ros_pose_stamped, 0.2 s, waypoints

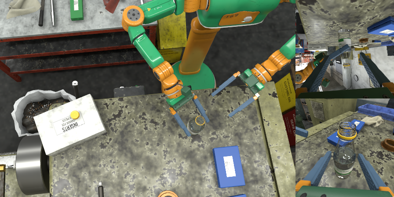R 503 -204 81, 76 45 -46, 50 -86 -1, 72. L 442 -109 116, 47 -80 -38, 86 50 0, 80. Camera 670 -399 1063, -28 3 -96, 10 99 1
right_pose: {position: {x: 0.5035, y: -0.2040, z: 0.0809}, orientation: {x: -0.825, y: -0.220, z: -0.500, w: 0.141}}
right_gripper: {position: 0.0716}
left_pose: {position: {x: 0.4423, y: -0.1087, z: 0.1160}, orientation: {x: 0.412, y: 0.720, z: -0.278, w: 0.483}}
left_gripper: {position: 0.0796}

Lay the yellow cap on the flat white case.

right_pose: {position: {x: 0.5131, y: -0.1987, z: 0.0756}, orientation: {x: -0.825, y: -0.219, z: -0.502, w: 0.140}}
left_pose: {position: {x: 0.4417, y: -0.1088, z: 0.1162}, orientation: {x: 0.413, y: 0.720, z: -0.279, w: 0.483}}
